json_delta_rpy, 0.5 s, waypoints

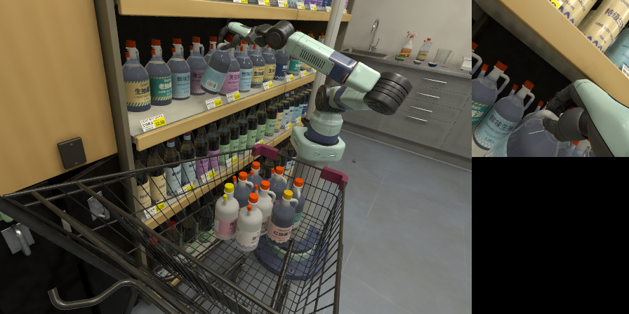R 49 -498 1160, -45 -53 -72, -46 -55 70, 1, tips 15 45 123, 20 58 125, 4 63 123, -12 68 121, -27 69 109. Camera 1114 -529 1311, -85 10 -51, 6 99 9

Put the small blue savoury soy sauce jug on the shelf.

{"arm": {"position": {"x": -47.5, "y": -57.6, "z": -2.4}, "rotation": {"roll": 1.7, "pitch": -1.5, "yaw": 0.0}, "grip": 0.00, "thumb": {"thumb_x": -1.9, "thumb_y": 15.9, "thumb_z": -8.0}, "index": {"index_x": -0.2, "index_y": -13.5, "index_z": -5.4}, "middle": {"middle_x": 0.0, "middle_y": -3.0, "middle_z": -1.0}, "ring": {"ring_x": -0.5, "ring_y": -2.0, "ring_z": -0.6}, "little": {"little_x": 2.0, "little_y": -3.0, "little_z": 0.0}}}
